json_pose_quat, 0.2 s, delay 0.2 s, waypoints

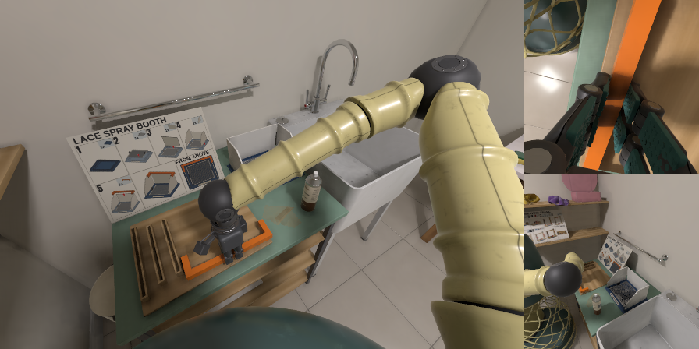R 399 112 45, 1 0 -100, 83 55 1, 16. Base. Camera 134 6 599, 73 5 -68, 7 -100 0
{"arm": {"position": [0.399, 0.112, 0.045], "rotation": [0.003, 0.474, 0.880, 0.001], "gripper": 0.016}, "base": [0.000, 0.000, 0.000]}

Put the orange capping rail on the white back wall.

{"arm": {"position": [0.485, 0.104, 0.151], "rotation": [0.003, 0.749, 0.662, 0.002], "gripper": 0.000}, "base": [0.001, 0.000, 0.001]}
